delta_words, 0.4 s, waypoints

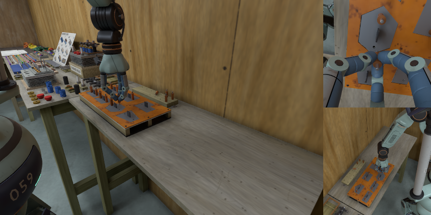R -156 238 612, 1 100 1, 92 -1 39, 3, tips 0 -9 146, 8 5 146, -9 6 146. Base. Camera 289, -1 42 91, 100 2 0

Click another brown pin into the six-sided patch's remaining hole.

R left 4 down 10 near 3 cw 1 open 7t500517490i478489484m522485483
